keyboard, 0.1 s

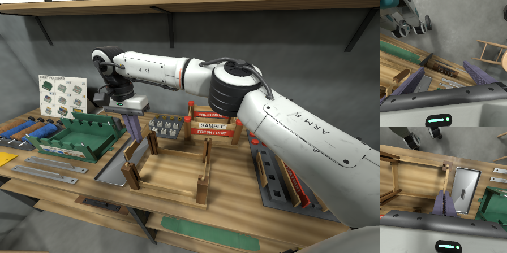R -197 318 351, 0 100 0, -98 0 20, 5. L -463 229 77, 0 100 0, -94 0 -34, 128. Base. Camera 526, 0 60 80, 100 0 0

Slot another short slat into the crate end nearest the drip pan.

R> f4 x5
